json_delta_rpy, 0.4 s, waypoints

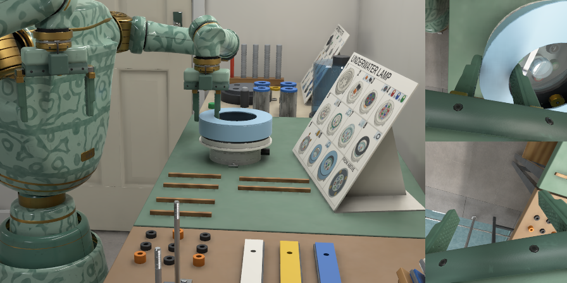R 358 -371 1038, -1 0 -100, 67 75 -1, 110. L 441 122 926, 0 0 -100, 95 32 0, 40. Base. Camera 1089 -1316 1319, -39 88 -28, 91 40 0

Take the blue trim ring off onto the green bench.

{"right": {"position": {"x": 0.0, "y": 0.0, "z": -0.4}}, "left": {"position": {"x": -0.1, "y": -0.3, "z": 22.5}, "rotation": {"roll": 0.0, "pitch": 0.1, "yaw": 0.0}, "grip": 0.23}, "base": {"forward": 0.2, "left": 0.0, "turn_left": 0.0}}
